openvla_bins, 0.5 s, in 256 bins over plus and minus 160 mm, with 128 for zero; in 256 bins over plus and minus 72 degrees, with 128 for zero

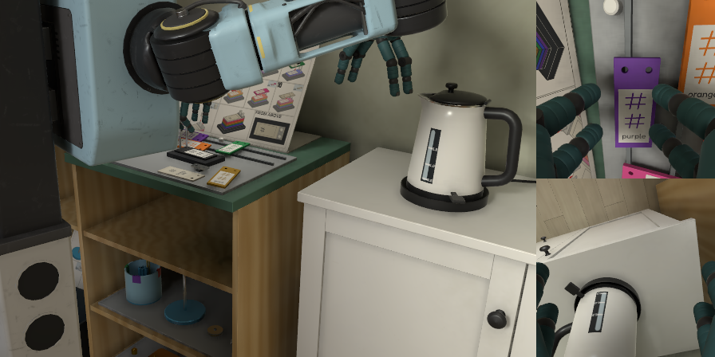R 192 -178 1079, -3 94 34, -65 -28 71, 112, tips 19 -66 131, 19 66 131, -19 66 131, -19 -66 131. L -201 -150 1565, 12 84 53, -56 50 -66, 38, tips 19 27 131, 19 -27 131, -19 -27 131, -19 28 132. Base. Camera 463, 2 -94 -35

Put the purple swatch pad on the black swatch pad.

128 128 128 128 128 128 255 128 128 128 128 128 128 128 128 128 128 128 128 129 138 132 127 128 129 87 128 128 128 128 128 128 128 128 128 128 128 128 128 128 128
